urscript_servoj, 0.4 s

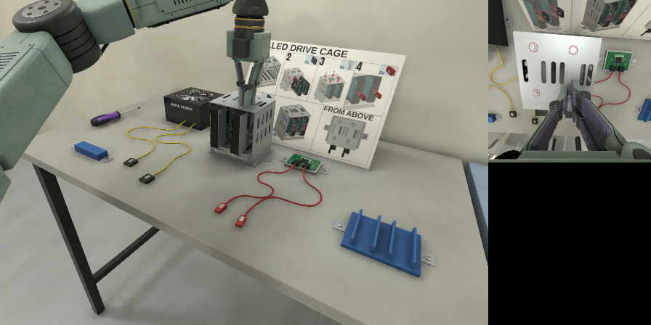R joints -30 111 80 72 73 105 -44, 796 -86 164, 1 0 -100, -4 -100 0, 5. Torso joints 571. Base. Camera 202 -330 368, 80 32 -51, 40 -92 4
servoj([-0.5294, 1.9325, 1.3889, 1.2613, 1.2749, 1.8384, -0.7625])
rq_move(244)
set_torso([0.571])
set_base([0.000, 0.000, 0.0000])

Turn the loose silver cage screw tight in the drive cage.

servoj([-0.5118, 1.8737, 1.3135, 1.2669, 1.3406, 1.8958, 0.1275])
rq_move(243)
set_torso([0.570])
set_base([0.000, 0.000, 0.0001])
